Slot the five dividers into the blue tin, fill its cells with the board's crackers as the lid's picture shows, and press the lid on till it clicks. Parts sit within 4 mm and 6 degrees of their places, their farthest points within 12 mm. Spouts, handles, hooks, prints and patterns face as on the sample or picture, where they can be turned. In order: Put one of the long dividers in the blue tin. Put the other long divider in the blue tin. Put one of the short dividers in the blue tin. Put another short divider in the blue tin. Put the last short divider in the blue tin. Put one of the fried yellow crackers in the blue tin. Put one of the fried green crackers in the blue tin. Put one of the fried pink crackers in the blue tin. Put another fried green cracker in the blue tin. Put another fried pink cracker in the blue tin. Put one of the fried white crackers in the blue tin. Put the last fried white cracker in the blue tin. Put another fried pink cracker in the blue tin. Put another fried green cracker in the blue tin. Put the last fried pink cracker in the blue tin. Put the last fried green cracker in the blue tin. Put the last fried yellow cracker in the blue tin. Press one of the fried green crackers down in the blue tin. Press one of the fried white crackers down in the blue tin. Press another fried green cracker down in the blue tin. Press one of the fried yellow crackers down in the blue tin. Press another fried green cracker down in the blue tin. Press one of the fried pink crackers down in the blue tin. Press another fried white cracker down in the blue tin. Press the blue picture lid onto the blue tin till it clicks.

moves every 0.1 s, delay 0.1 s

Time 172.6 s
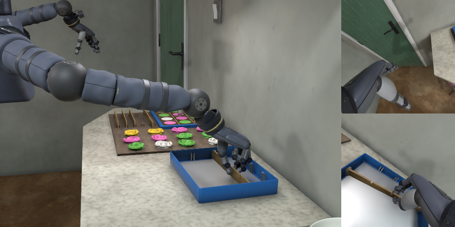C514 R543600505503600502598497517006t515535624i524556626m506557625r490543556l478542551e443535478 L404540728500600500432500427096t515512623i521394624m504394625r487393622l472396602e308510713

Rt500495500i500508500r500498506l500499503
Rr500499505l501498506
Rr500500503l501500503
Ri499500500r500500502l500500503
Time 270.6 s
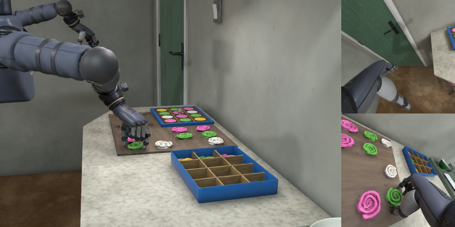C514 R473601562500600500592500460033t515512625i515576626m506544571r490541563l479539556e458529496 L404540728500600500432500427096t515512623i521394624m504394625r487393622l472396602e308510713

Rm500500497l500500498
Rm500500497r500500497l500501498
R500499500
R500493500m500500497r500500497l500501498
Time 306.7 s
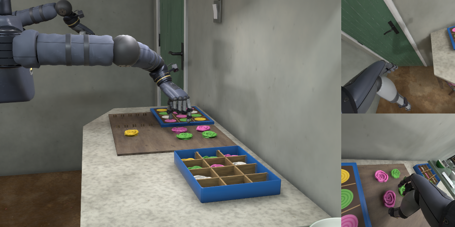C514 R509591609501600500577499437044t515506624i515587625m506544574r490540566l479539559e467524550 L404540728500600500432500427096t515512623i521394624m504394625r487393622l472396602e308510713

R500511499
R500517499
R500519499501500501500e499508501
R500517500e499506501
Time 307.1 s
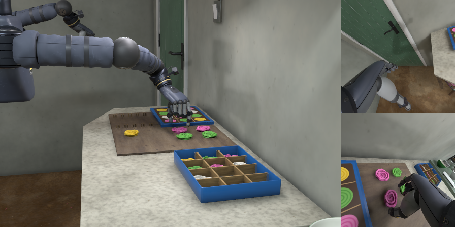C514 R509596609500600500577500437044t515506624i515587625m506544574r490540566l479539559e467528551 L404540728500600500432500427096t515512623i521394624m504394625r487393622l472396602e308510713

R500512500
R500507500
hold
hold
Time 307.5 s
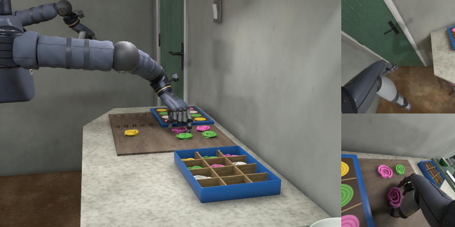C514 R509601609500600500577500436044t515506624i515587625m506544574r490540566l479539559e467529551 L404540728500600500432500427096t515512623i521394624m504394625r487393622l472396602e308510713

Rt500504500i500495500
Rt500505500
Rt500505500i500495500
Rt500504500i500495500
Rt500504500i500495500
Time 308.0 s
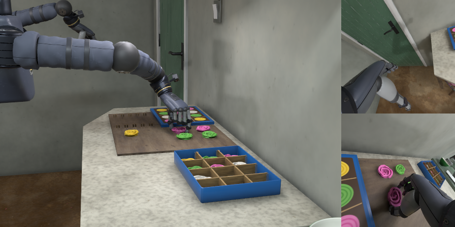C514 R509601609500600500577500437035t515512624i515580625m506544574r490540566l479539559e467529551 L404540728500600500432500427096t515512623i521394624m504394625r487393622l472396602e308510713

Ri500495500
Rt500499500i500499500
Rt500504500i500496500m500500499
Rt501509499i501492499m500500497r500500497l500500498
Rt501512499i501489499l501500497
Rm500500497r500500497
Rt501512499i501488498m500500497r500500497l501501498
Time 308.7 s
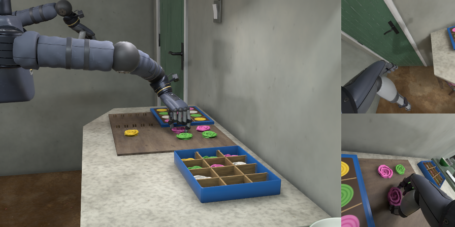C514 R509601609500600500577500437032t515514624i515577625m506544571r490540563l479539557e467529551 L404540728500600500432500427096t515512623i521394624m504394625r487393622l472396602e308510713

Rt501513499m500500497l501500498
Rm500500497r500500497l500500498
Rm500500497r500500497l500500498
R500498500
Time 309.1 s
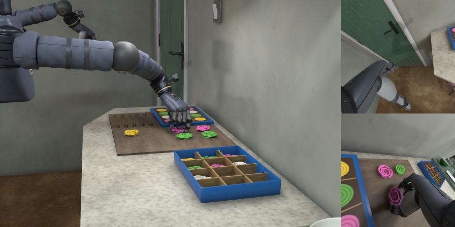C514 R509601609500600500577500437031t515514624i515577625m506544568r490540560l479540555e467529551 L404540728500600500432500427096t515512623i521394624m504394625r487393622l472396602e308510713

R500492500m500500497r500501497l500501498
R500483498
R502474490500499499500
R505470478m500501498r500501499l500501499
